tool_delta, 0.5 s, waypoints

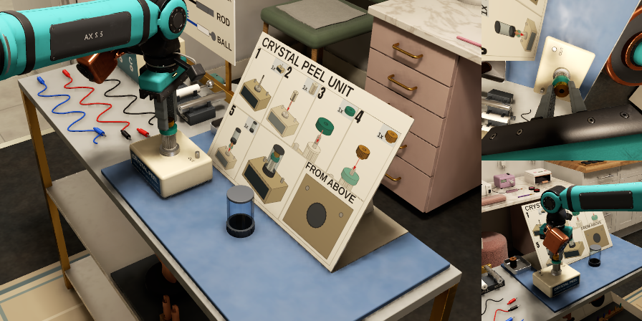R -150 675 1094, 0 100 -1, -40 0 -92, 25. Camera 820, 0 58 82, 100 0 0

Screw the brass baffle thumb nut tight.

R500500500500500640475
